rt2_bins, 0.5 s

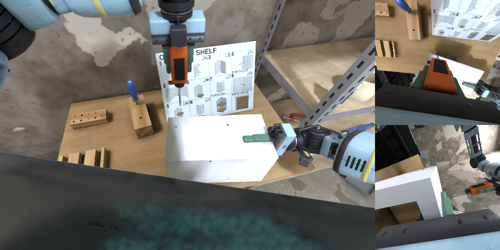R 394 -128 174, -17 98 -3, 5 4 100, 18. L 473 90 363, 0 1 -100, 25 -97 -1, 42. Base. Head 9 53. Camera 97 11 627, 59 9 -80, 15 -99 0

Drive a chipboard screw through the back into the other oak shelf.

0 149 131 143 119 198 127 253 147 218 114 128 129 163 181 128 128 128 128 128
